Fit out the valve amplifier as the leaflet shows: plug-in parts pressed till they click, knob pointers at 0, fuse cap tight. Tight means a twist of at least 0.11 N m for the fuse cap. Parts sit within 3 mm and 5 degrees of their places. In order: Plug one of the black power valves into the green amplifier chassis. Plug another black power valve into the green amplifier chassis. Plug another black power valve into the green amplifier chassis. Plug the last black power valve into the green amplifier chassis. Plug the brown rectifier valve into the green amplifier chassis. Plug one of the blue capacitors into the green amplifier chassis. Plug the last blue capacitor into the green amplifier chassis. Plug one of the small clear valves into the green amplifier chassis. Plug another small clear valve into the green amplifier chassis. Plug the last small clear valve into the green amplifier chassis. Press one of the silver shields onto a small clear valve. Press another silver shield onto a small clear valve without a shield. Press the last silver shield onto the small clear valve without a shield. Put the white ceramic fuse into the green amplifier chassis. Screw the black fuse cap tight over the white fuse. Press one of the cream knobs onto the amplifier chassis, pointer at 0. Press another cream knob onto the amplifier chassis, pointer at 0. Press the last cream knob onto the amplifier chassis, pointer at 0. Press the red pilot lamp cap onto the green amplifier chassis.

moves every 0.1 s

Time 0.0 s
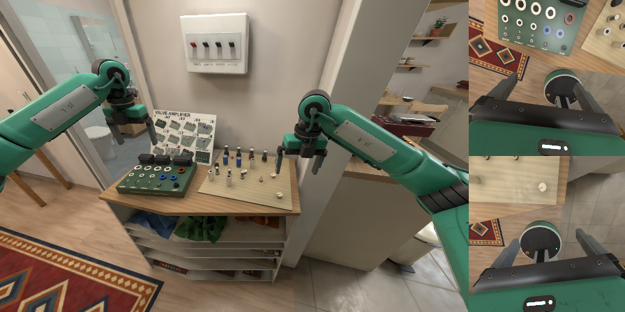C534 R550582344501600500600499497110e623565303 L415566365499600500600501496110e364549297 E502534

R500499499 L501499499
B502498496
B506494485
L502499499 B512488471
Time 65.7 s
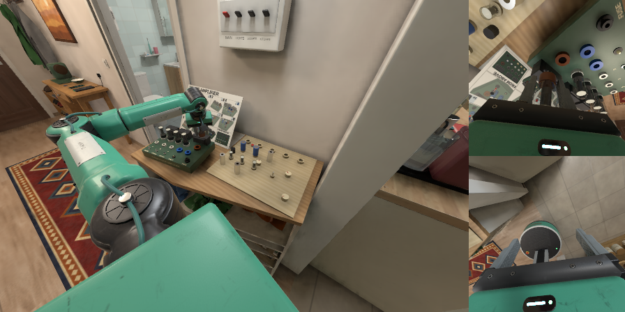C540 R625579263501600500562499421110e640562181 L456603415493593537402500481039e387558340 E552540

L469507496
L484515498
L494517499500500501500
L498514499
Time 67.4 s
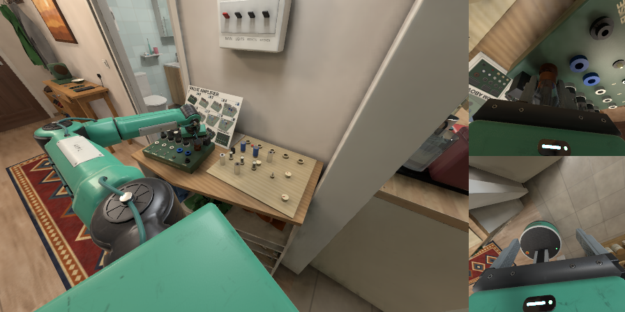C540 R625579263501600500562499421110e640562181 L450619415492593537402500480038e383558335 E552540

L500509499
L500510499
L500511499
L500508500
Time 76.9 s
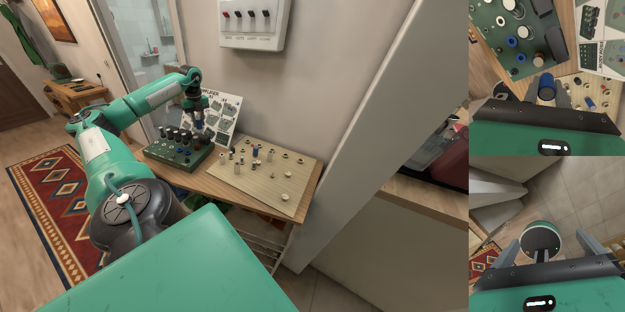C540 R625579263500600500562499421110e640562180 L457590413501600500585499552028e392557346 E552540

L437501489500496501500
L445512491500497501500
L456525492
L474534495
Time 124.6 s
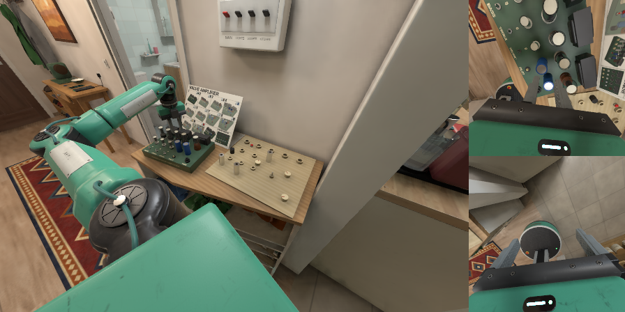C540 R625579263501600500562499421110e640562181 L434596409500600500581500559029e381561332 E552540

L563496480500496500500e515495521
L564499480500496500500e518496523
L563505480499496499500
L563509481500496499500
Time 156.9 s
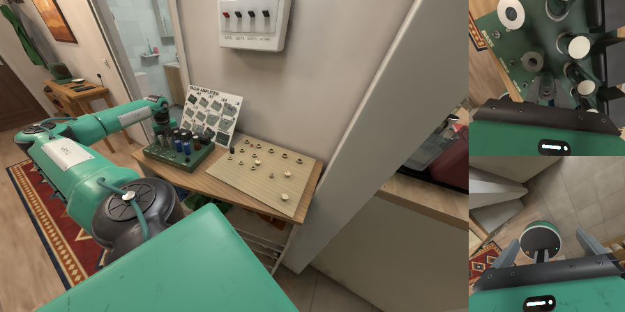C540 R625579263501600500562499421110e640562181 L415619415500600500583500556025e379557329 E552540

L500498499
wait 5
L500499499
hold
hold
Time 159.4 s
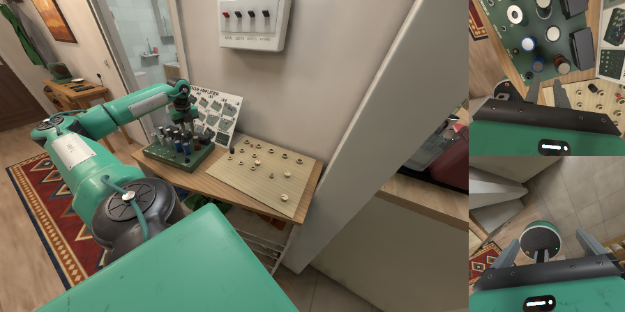C540 R625579263501600500562499421110e640562180 L449598403500600500583500556026e384555337 E552540

L563499478
L563499478
L563499478
L563500478
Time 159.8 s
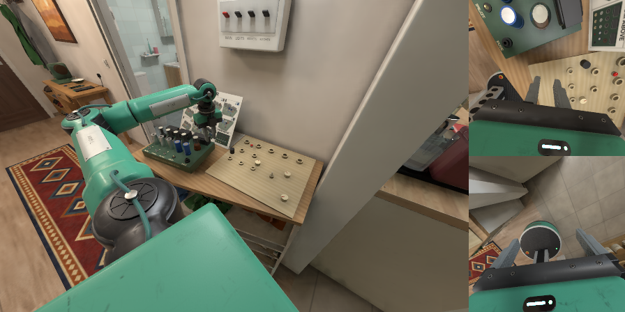C540 R625579263501600500562499421110e640562180 L475598394500600500583500556026e394555348 E552540

L563501478
L563503478
L562505478
Re500500502 L562508478e549500529
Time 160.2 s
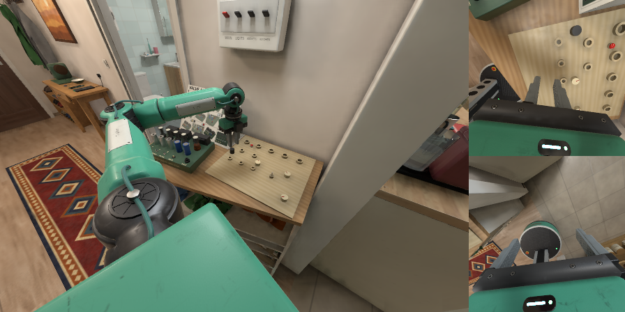C540 R625579263501600500562499421110e640562180 L501600385500600500583500556026e412556361 E552540

L561511478e551500527
L561514478e554501525
L559520478
L557525480
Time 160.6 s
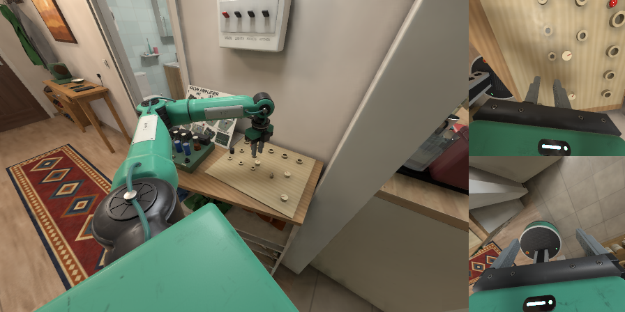C540 R625579263501600500562499421110e640562180 L526607377499600500583500556026e433557371 E552540

L547530483
L535534487
L520531492
L508523497
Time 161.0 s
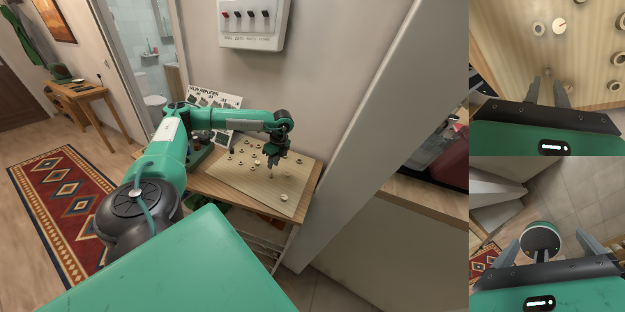C540 R624579263500600500562499421110e640562180 L542620371499600500583500556026e448562375 E552540

L501513499
hold
hold
hold
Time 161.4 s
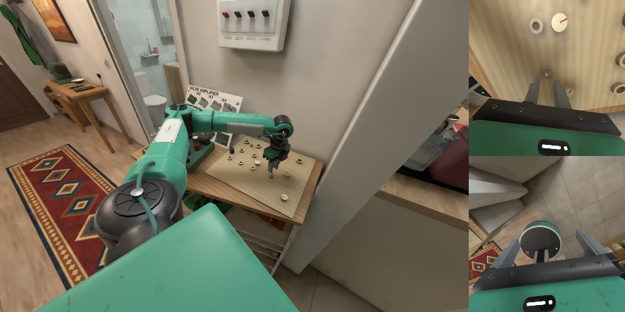C540 R625579263501600500562499421110e640562180 L542624371500600500583500556026e449563375 E552540

L500507499
L500514499
L499517498
L499513499
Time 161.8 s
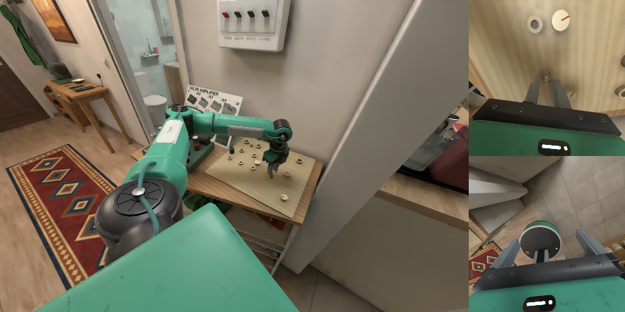C540 R625579263501600500562499421110e640562180 L542629371500600500583500556026e449565374 E552540

L500508499e503501500
L500504499e503498501
hold
hold
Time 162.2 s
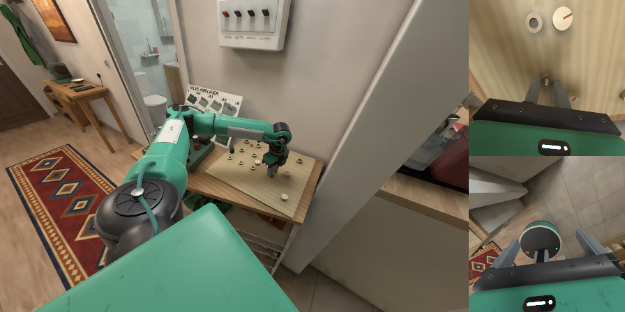C540 R625578263500600500562499421110e640562181 L542630371500600500583500556026e450563375 E552540

hold
L499499499500500500480
hold
hold
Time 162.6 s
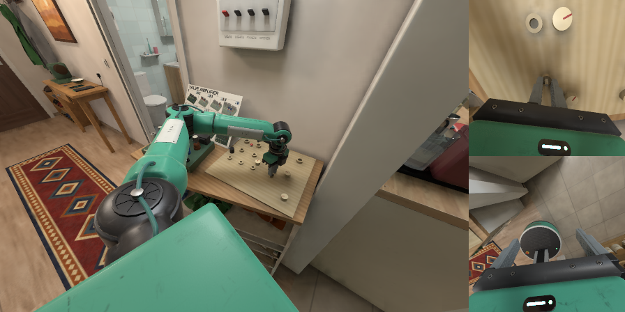C540 R625578263501600500562499421110e640562181 L542630371500600500583500556006e450563375 E552540

hold
hold
L500494499
L499487499
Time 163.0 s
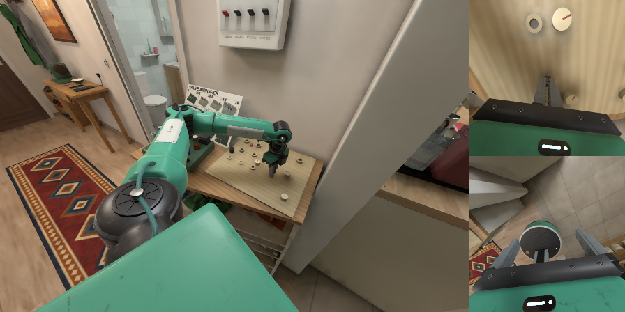C540 R625578263501600500562499421110e640562181 L542629371500600500583500556005e450563375 E552540

L499479499
L499475499
L500477498
L500484499
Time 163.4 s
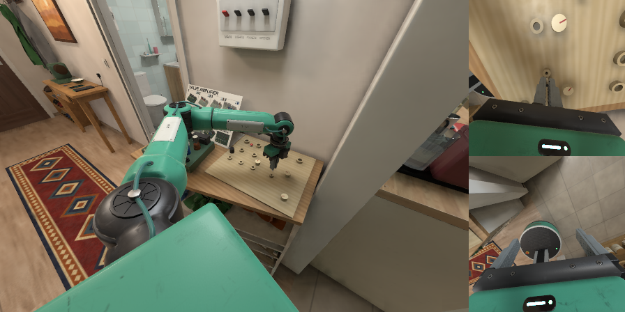C540 R625578263501600500562499421110e640562181 L542620371500600500583500556005e449561375 E552540

L500492499
hold
hold
L497492499
L492485500
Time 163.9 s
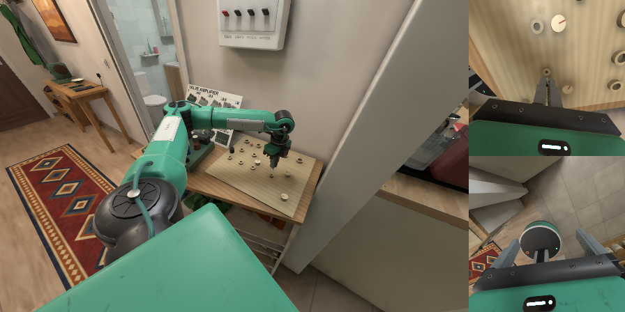C540 R625578263500600500562499421110e640562181 L542618371500600500583500556005e448560375 E552540

L479478502
L464474505
L450476507
L442480508
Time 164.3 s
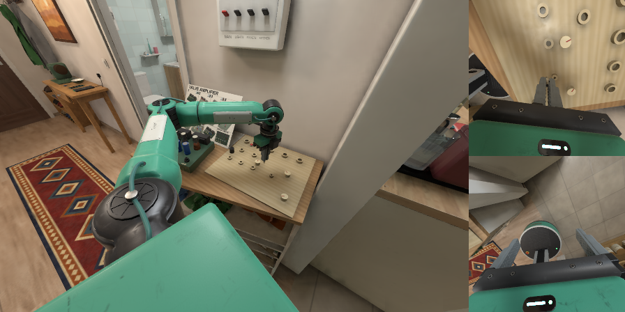C540 R625578263500600500562499421110e640562181 L529609373500600500583499556005e435557372 E552540

L438485509
L437489509e445494475
L437493509
L437495509
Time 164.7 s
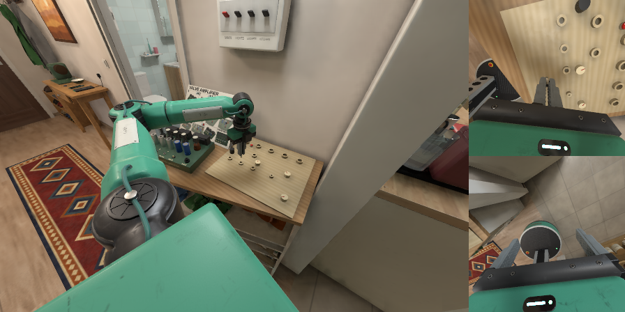C540 R625579263501600500562499421110e640562180 L503605378501600500583499556005e411556361 E552540

L437498509
L437498509
L437499509
L436499509e462501461
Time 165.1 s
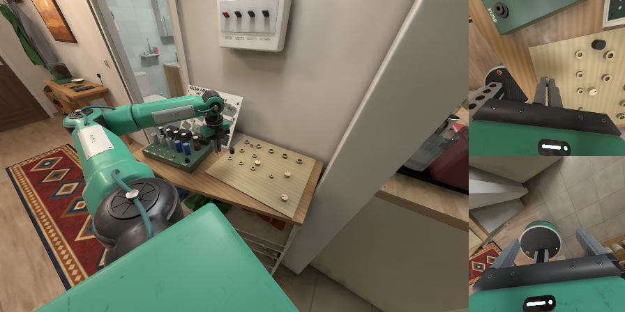C540 R625579263500600500562499421110e640562181 L480605382501600500583500556005e391555345 E552540

L436499509
L438499509
L443499508
L451500507e482502472
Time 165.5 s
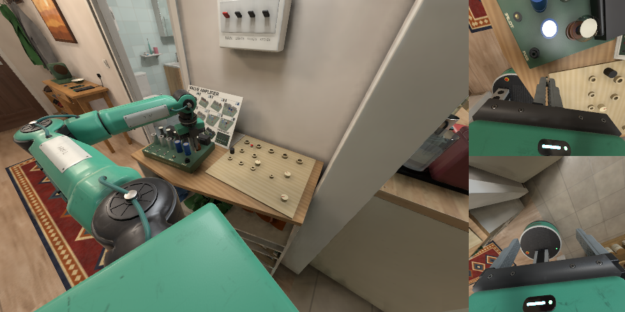C540 R625579263501600500562499421110e640562181 L452605387501600500583500556005e378555328 E552540

L466505504e489501481
L480511502e494501490
L492513500
L497512499
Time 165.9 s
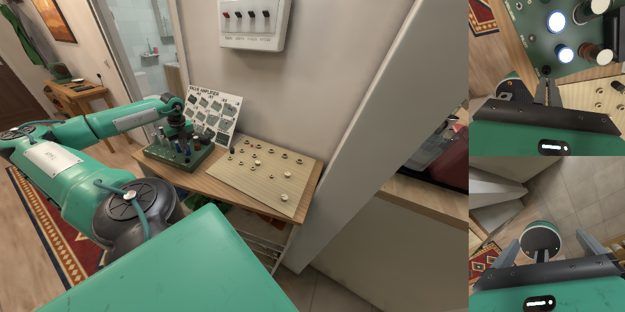C540 R625579263501600500562499421110e640562181 L442609388500600500583500556005e375555322 E552540

L499507499
L500502499
hold
hold
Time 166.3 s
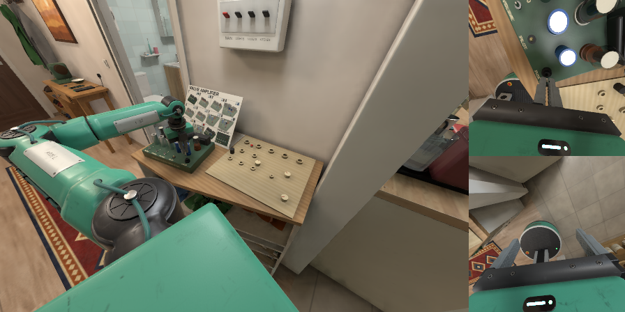C540 R625579263501600500562499421110e640562181 L441611388500600500583500556005e375555322 E552540

L500503498
L501507497
L501509498
L500508499
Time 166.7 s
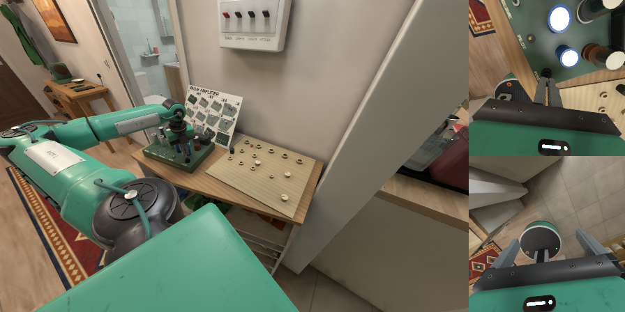C540 R625579263501600500562499421110e640562181 L442615388500600500583500556005e375555322 E552540

L500507499
L500507498
L500507498
L500508499
